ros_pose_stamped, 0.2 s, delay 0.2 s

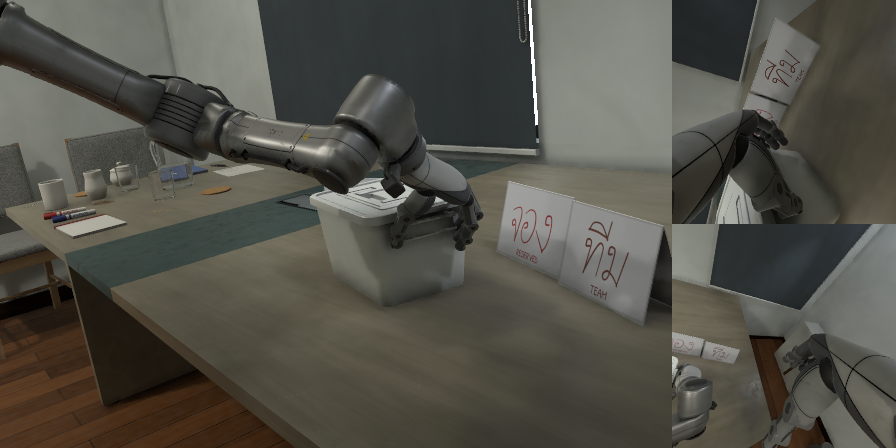R 667 129 565, 0 0 -100, 100 0 0, 104, tips 9 -10 133, 25 112 135, 7 113 135, -11 113 131. L 708 368 102, -30 41 -86, -91 -40 12, 77, tips 11 -3 134, 25 -95 136, 6 -99 136, -12 -105 131. Camera 768 -524 373, -21 95 -25, 97 18 -14
right_pose: {position: {x: 0.6667, y: 0.1291, z: 0.5647}, orientation: {x: -0.707, y: -0.707, z: 0.001, w: 0.000}}
right_gripper: {position: 0.1037}
right_thumb: {thumb_x: 0.0088, thumb_y: -0.0099, thumb_z: 0.1331}
right_index: {index_x: 0.0249, index_y: 0.1122, index_z: 0.1349}
right_middle: {middle_x: 0.0065, middle_y: 0.1127, middle_z: 0.1354}
right_ring: {ring_x: -0.0114, ring_y: 0.1131, ring_z: 0.1314}
left_pose: {position: {x: 0.7080, y: 0.3681, z: 0.1015}, orientation: {x: -0.800, y: 0.541, z: 0.245, w: 0.088}}
left_gripper: {position: 0.0771}
left_thumb: {thumb_x: 0.0109, thumb_y: -0.0034, thumb_z: 0.1340}
left_index: {index_x: 0.0250, index_y: -0.0949, index_z: 0.1356}
left_middle: {middle_x: 0.0064, middle_y: -0.0986, middle_z: 0.1357}
left_ring: {ring_x: -0.0119, ring_y: -0.1052, ring_z: 0.1308}

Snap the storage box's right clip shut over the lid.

right_pose: {position: {x: 0.6667, y: 0.1292, z: 0.5647}, orientation: {x: -0.707, y: -0.707, z: 0.001, w: 0.000}}
left_pose: {position: {x: 0.7137, y: 0.3591, z: 0.1050}, orientation: {x: -0.809, y: 0.547, z: 0.202, w: 0.070}}
left_gripper: {position: 0.0760}
left_thumb: {thumb_x: 0.0109, thumb_y: -0.0051, thumb_z: 0.1339}
left_index: {index_x: 0.0250, index_y: -0.0964, index_z: 0.1355}
left_middle: {middle_x: 0.0064, middle_y: -0.0984, middle_z: 0.1358}
left_ring: {ring_x: -0.0109, ring_y: -0.1038, ring_z: 0.1310}
